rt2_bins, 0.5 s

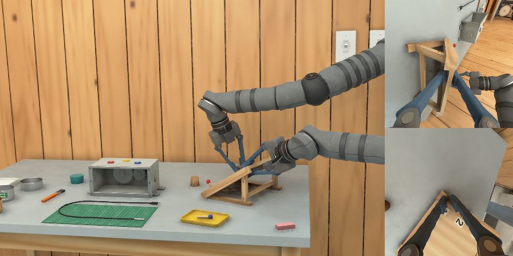R 527 -508 55, -39 0 -92, -91 16 39, 7. L 592 -331 101, 32 -84 -45, 24 -39 89, 2. Camera 1393 1117 535, -39 -90 -18, -92 40 -3

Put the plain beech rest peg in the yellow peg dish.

0 131 124 135 128 128 128 255 128 128 128 128 128 128 255
